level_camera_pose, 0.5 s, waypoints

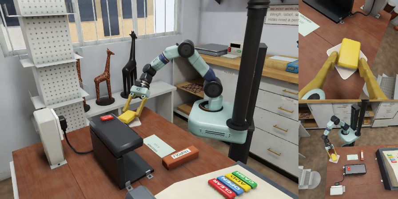R -93 434 827, -38 67 -64, -86 0 52, 54. Camera 472, -1 41 91, 100 3 0
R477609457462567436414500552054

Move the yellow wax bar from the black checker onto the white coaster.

R477611457461567436414500552043
